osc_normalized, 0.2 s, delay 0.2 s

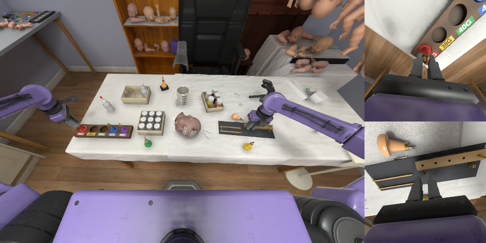R 457 -387 52, 0 -1 -100, -9 -100 1, 18. L 459 578 88, 0 0 -100, -87 -49 0, 18. Base. Head 0 58. Camera 119 1 651, 53 0 -85, 0 -100 0

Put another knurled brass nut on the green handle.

[-0.001, 0.001, -0.051, 0.000, 0.000, 0.000, 0.62, -0.003, 0.004, 0.001, 0.000, 0.002, 0.009, 1.00, 0.000, 0.000, 0.000, 0.000, 0.000]
